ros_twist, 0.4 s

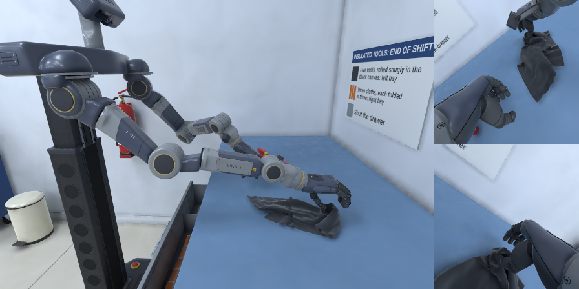R 813 -145 881, 46 9 -89, 89 0 46, 37, tips 15 21 124, 21 73 126, 4 73 125, -13 74 122, -27 75 109. L 565 41 888, 0 -7 -100, -100 0 0, 36, tips 15 -22 124, 21 -72 125, 4 -73 125, -12 -73 122, -27 -75 109. Base. Camera 535 -805 1282, -11 95 -30, 99 10 -4

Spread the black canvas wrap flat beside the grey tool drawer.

right_twist: {linear: {x: -0.041, y: -0.001, z: 0.088}, angular: {x: 0.00, y: 0.25, z: 0.00}}
right_gripper: {position: 0.039}
right_thumb: {thumb_x: 0.000, thumb_y: -0.003, thumb_z: 0.000}
right_index: {index_x: 0.000, index_y: 0.000, index_z: 0.000}
right_middle: {middle_x: 0.000, middle_y: 0.000, middle_z: 0.000}
right_ring: {ring_x: 0.000, ring_y: 0.000, ring_z: 0.000}
right_little: {little_x: 0.000, little_y: 0.000, little_z: 0.000}
left_twist: {linear: {x: 0.000, y: 0.000, z: 0.000}, angular: {x: 0.00, y: 0.00, z: 0.00}}
left_gripper: {position: 0.036}
left_thumb: {thumb_x: 0.000, thumb_y: 0.000, thumb_z: 0.000}
left_index: {index_x: 0.000, index_y: 0.000, index_z: 0.000}
left_middle: {middle_x: 0.000, middle_y: 0.000, middle_z: 0.000}
left_ring: {ring_x: 0.000, ring_y: 0.000, ring_z: 0.000}
left_little: {little_x: 0.000, little_y: 0.000, little_z: 0.000}
cmd_vel: {linear: {x: 0.000, y: 0.000}, angular: {z: 0.000}}
